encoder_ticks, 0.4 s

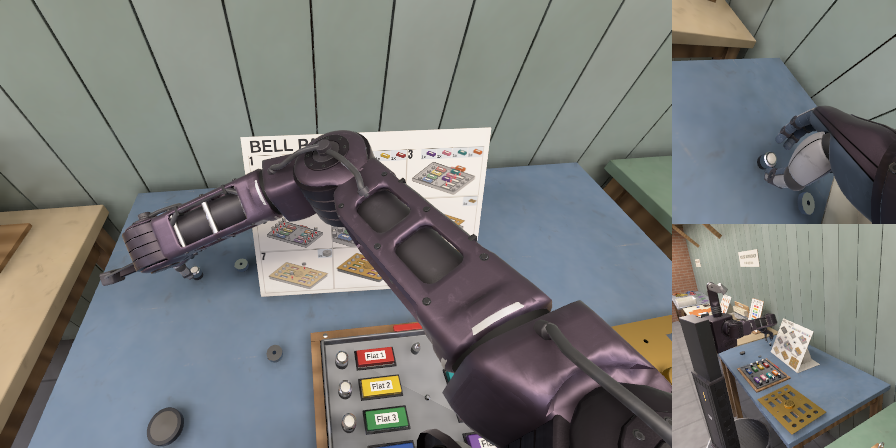R joints 86 0 -111 79 50 -67 95, 543 114 52, 0 0 -100, 100 1 0, 33, tips 13 16 105, 20 62 105, 5 62 105, -9 34 55, -18 33 50. Torso joints 697. Base. Camera 124 -29 565, 61 -24 -76, -36 -93 0
3027,2043,784,2949,2618,1283,3131,33,13,16,105,20,62,105,5,62,105,-9,34,55,-18,33,50,697,0,0,2048

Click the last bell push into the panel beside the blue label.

3028,2046,781,2928,2620,1303,3120,33,13,17,104,20,61,106,5,62,105,-9,34,55,-18,33,51,695,0,0,2048
